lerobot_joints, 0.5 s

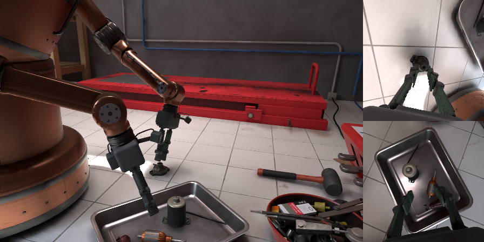R joints -9 -1 8 107 2 -53 -2, 359 -408 120, 29 -11 -95, -15 -99 7, 66. L joints 65 3 -71 46 62 -63 -3, 535 -86 72, -30 -15 -94, -79 -51 33, 28. Torso joints 15. Camera 160 -961 535, 45 84 -31, 88 -47 1
{"right_j1.pos": -9.5, "right_j2.pos": -0.8, "right_j3.pos": 8.2, "right_j4.pos": 106.7, "right_j5.pos": 2.3, "right_j6.pos": -52.6, "right_j7.pos": -1.7, "right_grip.pos": 48, "left_j1.pos": 65.0, "left_j2.pos": 3.2, "left_j3.pos": -71.2, "left_j4.pos": 46.4, "left_j5.pos": 61.8, "left_j6.pos": -62.9, "left_j7.pos": -3.1, "left_grip.pos": 20, "t1.pos": 14.6}

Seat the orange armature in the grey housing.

{"right_j1.pos": -13.2, "right_j2.pos": 5.2, "right_j3.pos": 1.0, "right_j4.pos": 105.7, "right_j5.pos": -2.5, "right_j6.pos": -47.0, "right_j7.pos": 17.2, "right_grip.pos": 48, "left_j1.pos": 65.2, "left_j2.pos": 3.5, "left_j3.pos": -70.7, "left_j4.pos": 45.0, "left_j5.pos": 65.1, "left_j6.pos": -66.8, "left_j7.pos": -6.2, "left_grip.pos": 20, "t1.pos": 14.8}
